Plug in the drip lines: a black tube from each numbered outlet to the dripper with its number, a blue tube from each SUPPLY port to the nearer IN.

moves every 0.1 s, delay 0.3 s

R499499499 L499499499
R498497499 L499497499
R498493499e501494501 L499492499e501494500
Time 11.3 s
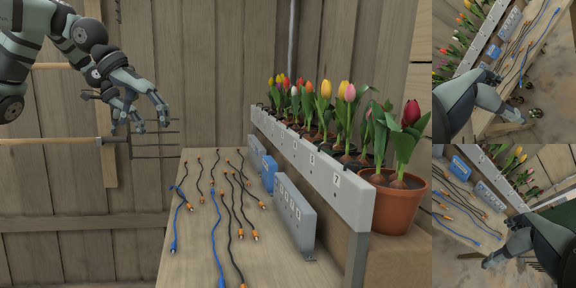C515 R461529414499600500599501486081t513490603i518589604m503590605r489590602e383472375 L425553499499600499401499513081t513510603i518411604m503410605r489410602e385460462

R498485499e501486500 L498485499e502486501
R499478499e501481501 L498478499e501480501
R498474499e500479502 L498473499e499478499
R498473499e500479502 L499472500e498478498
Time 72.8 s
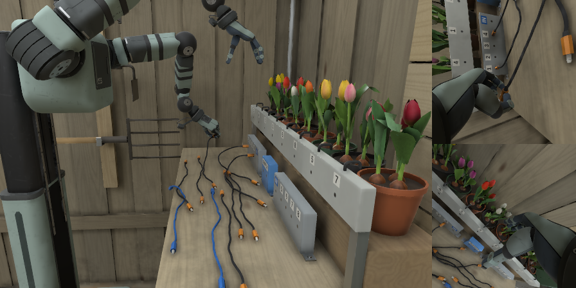C515 R523497499499600500600501505081t513490603i518589604m503590605r489590602e460445445 L498579581530584545418500557001t514471589i515453591m505462553r492464546e470479550

L511491478499518501500e496491506
L513494478499518501500e496491506
L514497478499517502500e497495505
L518499478499518502500
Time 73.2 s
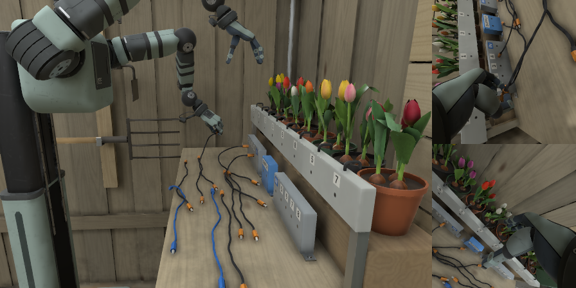C515 R523497499499600500600501505081t513490603i518589604m503590605r489590602e460445445 L503573572540585533436500577002t514472590i515453592m505462552r492464546e470476549

L520500479500518502500
L521502482500518501500
L521502487499517501500
L520503494499517502500
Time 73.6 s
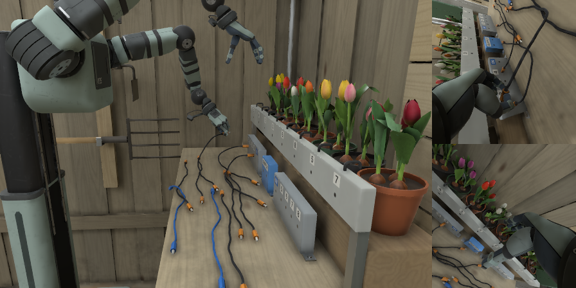C515 R523497499499600500600501505081t513490603i518589604m503590605r489590602e460445445 L510573562545587520459500591002t514472590i515453592m505462552r492464546e469474550

L520503498500516502500
L516503501500512501500t502487494i503514491m500500501e495522517
L511501500500508500500e494515516
L506499500t502488495i503513492e495508512
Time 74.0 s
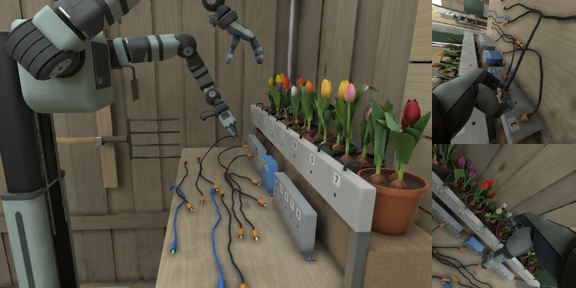C515 R523497499499600500600501505081t513490603i518589604m503590605r489590602e460445445 L520574558547588507484500599002t514472590i515453592m505462552r492464546e470480551

L502499499501502499500e497504507
hold
L498499498500500500500i503513491
hold
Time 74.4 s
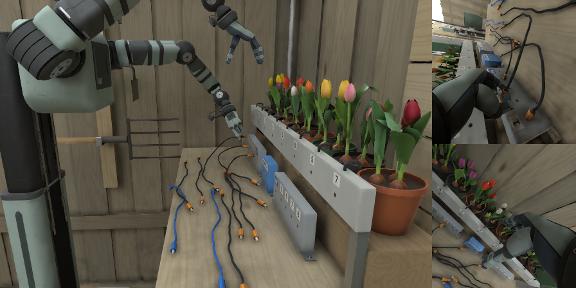C515 R523497499499600500600501505081t513490603i518589604m503590605r489590602e460445444 L525575558547588503494500600002t514472590i515453592m505462553r492464546e468486557

hold
L500508498
L501518496500500501500
L500525496
L501525496
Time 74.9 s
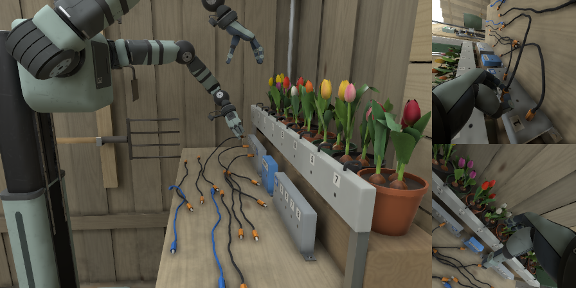C515 R523497499499600500600501505081t513490603i518589604m503590605r489590602e460445444 L525575558547588503494500600002t514472590i515453592m505462553r492464546e467486558

L503519496500501500500
L505511497
L506504498500500500500
L506500498
